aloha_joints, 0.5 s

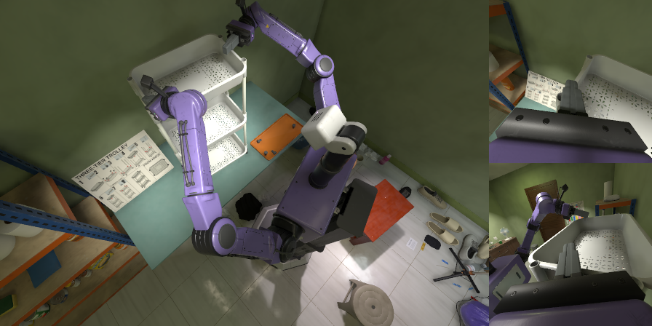R joints 130 47 70 57 42 -99 144, 540 -209 731, 0 100 -3, 100 0 1, 0. L joints 147 25 71 76 65 78 31, 622 118 732, 91 0 -41, 0 -100 0, 0. Torso joints 826. Base. Camera 108 363 1259, 24 -36 -90, -86 -51 -2
[2.563, 0.440, 1.232, 1.334, 1.141, 1.357, 0.545, 0.00, 2.275, 0.815, 1.225, 0.999, 0.738, -1.730, 2.513, 0.00, 0.826, 0.000, 0.000, 0.000]

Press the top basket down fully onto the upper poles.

[2.573, 0.373, 1.245, 1.190, 1.210, 1.422, 0.417, 0.00, 2.300, 0.742, 1.244, 0.875, 0.772, -1.799, 2.612, 0.00, 0.825, 0.000, 0.000, 0.000]
